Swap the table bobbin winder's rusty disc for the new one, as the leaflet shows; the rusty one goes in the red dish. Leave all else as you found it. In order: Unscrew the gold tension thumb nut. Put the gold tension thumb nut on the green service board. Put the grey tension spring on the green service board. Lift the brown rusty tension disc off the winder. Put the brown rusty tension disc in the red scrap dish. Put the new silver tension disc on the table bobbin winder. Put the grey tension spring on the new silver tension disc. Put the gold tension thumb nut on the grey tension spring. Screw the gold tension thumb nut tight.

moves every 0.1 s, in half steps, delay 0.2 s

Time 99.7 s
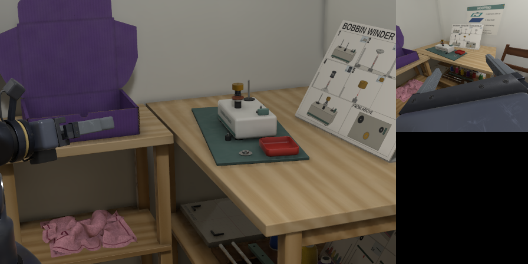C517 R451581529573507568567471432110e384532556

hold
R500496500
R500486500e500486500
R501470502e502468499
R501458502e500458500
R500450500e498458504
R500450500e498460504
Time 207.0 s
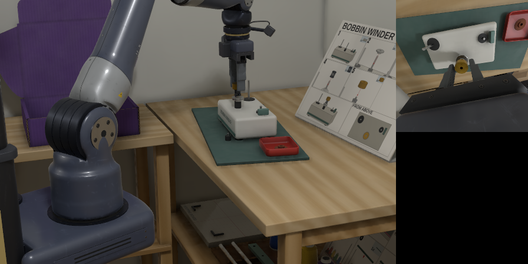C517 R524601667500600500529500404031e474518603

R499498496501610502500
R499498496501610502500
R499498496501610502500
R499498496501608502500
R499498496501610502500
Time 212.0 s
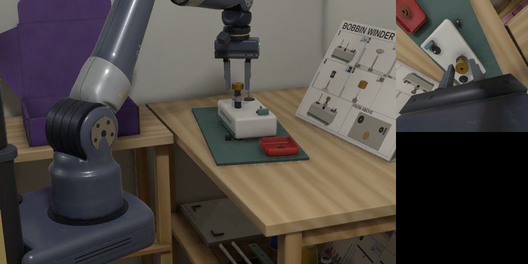C517 R524601667500600500400500507038e474518603

R500498497499390498500
R500498497499388498500
R499498498499396498485
R499498498500434500500
hold
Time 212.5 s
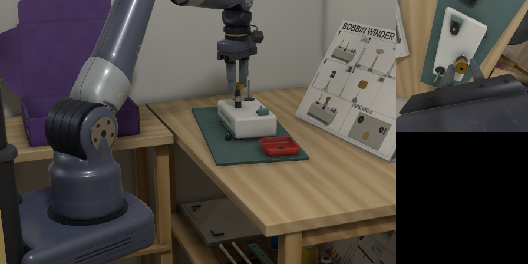C517 R524601667500600500443500418038e474518603

R499498496500510500500
R499498496500534500500
R499498496500568500500
R499498496501598502500
R499498496501610502500
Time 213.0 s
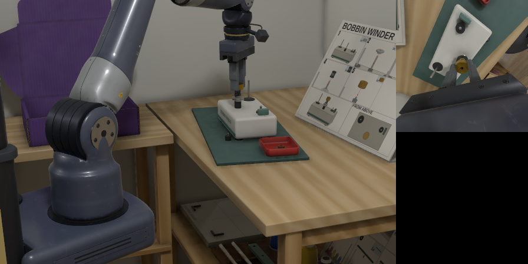C517 R524601667500600500445500417027e474518603

R499498496501612502500
R499498496501612502500
R499498496501614502500
R499498496501614502500
R499498496501612502500
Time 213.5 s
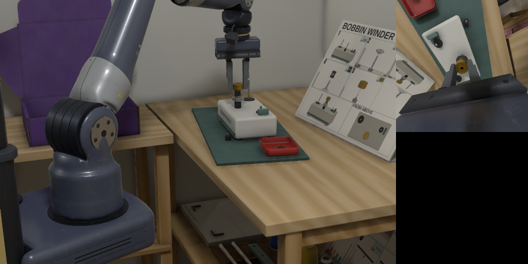C517 R524601667500600500400500503027e474518603

R499498496502612503500
R499498496502614503500
R499498496501612502500
R499498496501612502500
R498498497502614503500
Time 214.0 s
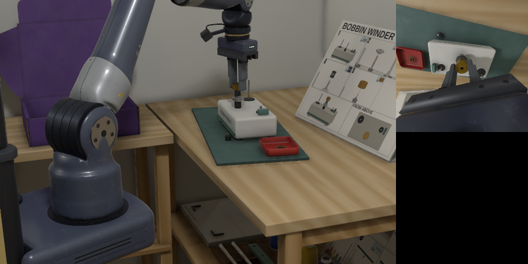C517 R524601667500600500451501587027e474518603

R498498497502614503500
R498498497504612502500
R499498496504614502500
R499498496502614503500
R499498496501612502500
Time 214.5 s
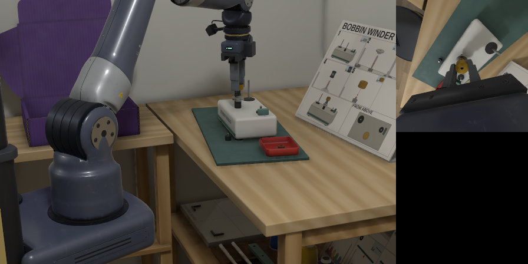C517 R524601667500600499551500586027e474518603

R499498496501612502500
R498498497501610502500
R498498497501612502500
R499498496501604502500
R499498496501566502500
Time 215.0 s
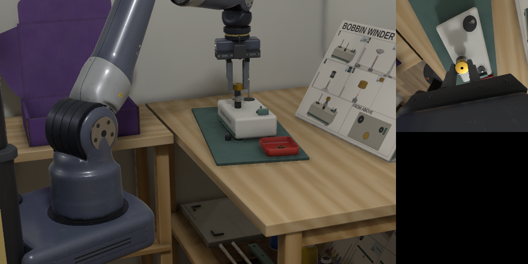C517 R524601667500600500599500510027e474518603

R499498496501524502500
hold
hold
R499498496500500500511
R499498496500496500500
R499498496500486500500
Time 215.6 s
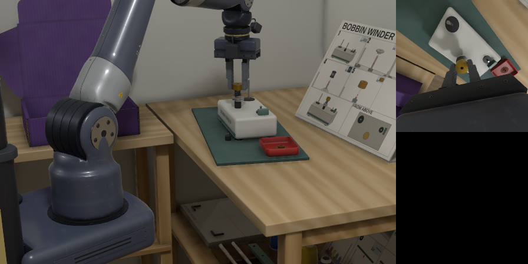C517 R524601667500600500592500462027e474518603

R499498496500472500500
R499498496500438500500
R499498496499408498500
R499498498499394498500
R499498498499388498500
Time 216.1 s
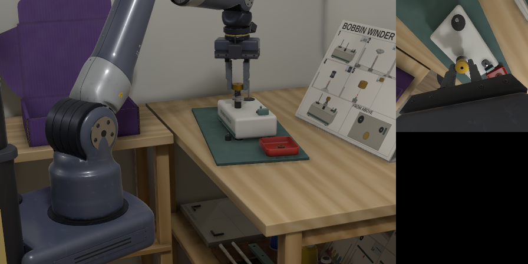C517 R524601667500600500599500488035e474518603

R499498498499390498500
R499498498499392498500
R500500497500390500500
R500500497500388500500
R500498497499390498500
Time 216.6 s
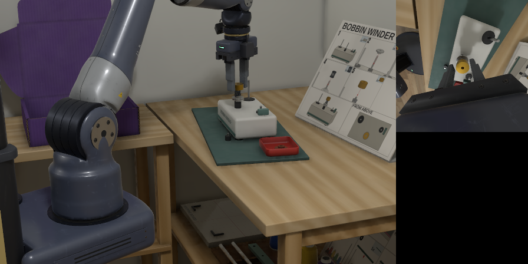C517 R524601667500600499571500571038e474518603

R499498498500390497500
R499498498500390497500
R500498497499390498500
R500498497499390498500
R499498498499390498500
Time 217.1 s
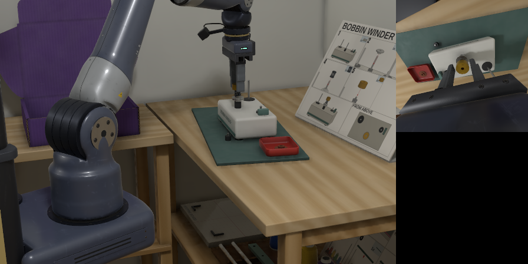C517 R524601667501600500465500594038e474518603

R499498498499390498500
R499498498499390498500
R500498497499390498500
R500498497499392498500
R500500497499390498500
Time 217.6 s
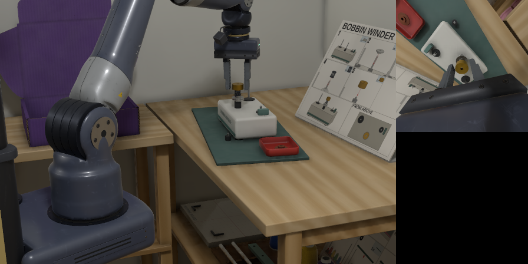C517 R524601667500600500401500517038e474518603

R499500498499390498500
R499498498499390498500
R499498498499396498485
R500498497500434500500
hold
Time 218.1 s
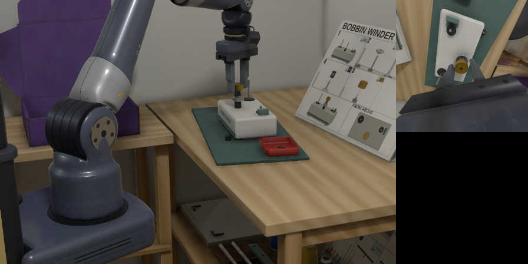C517 R524601667500600500435500424038e474518603

R499498496500520500500
R499498496500552500500
R499498496501580502500
R499498496501602502500
R499498496501610502500
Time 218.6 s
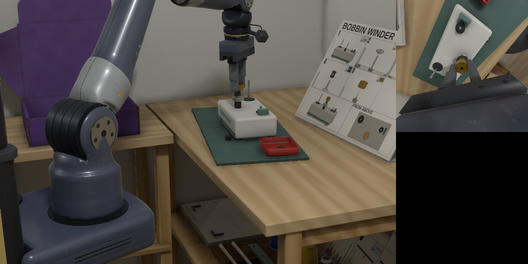C517 R524601667500600500445500417029e474518603

R499498496501612502500
R499498496501612502500
R499498496501612502500
R499498496501614502500
R499498496502612503500
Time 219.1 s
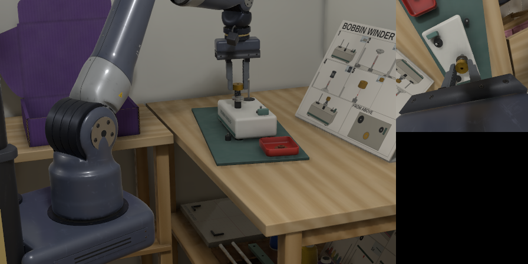C517 R524601667501600500400501500028e474518603

R499498496502612503500
R499498496502614503500
R499498496501614502500
R499498496502612503500
R499498496502612503500
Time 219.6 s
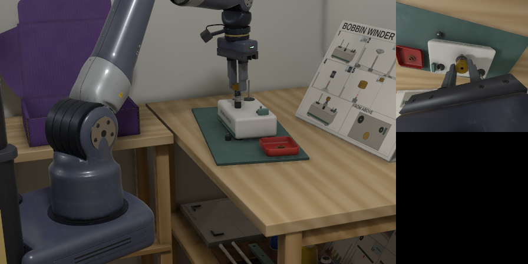C517 R524601667501600500449500586028e474518603

R499498496502614503500
R499498496501612502500
R499498496501606502500
R499498496501568502500
hold
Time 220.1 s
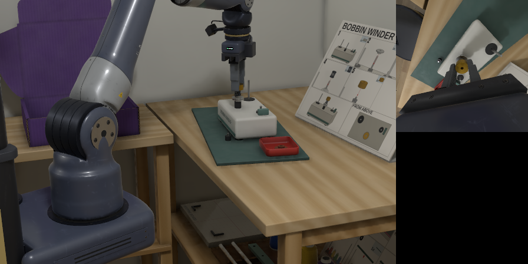C517 R524601667500600500548500588028e474518603

R499498496500506500500
hold
hold
R499498496500512500500
R499498496500520500500
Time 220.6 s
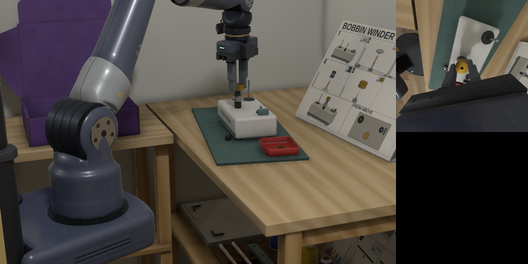C517 R524601667500600500571500570028e474518603

R499498496500522500500
R499498496500524500500
R499498496500524500500
R499498496500524500500
R499498496500524500500
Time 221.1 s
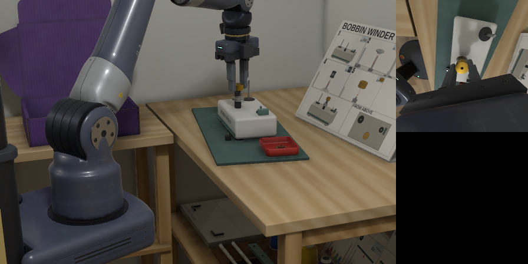C517 R524601667500600500581500558028e474518603

R499498496500524500500
R499498496500526500500
R499498496500524500500
R499498496501518502500
R499498496501514502500
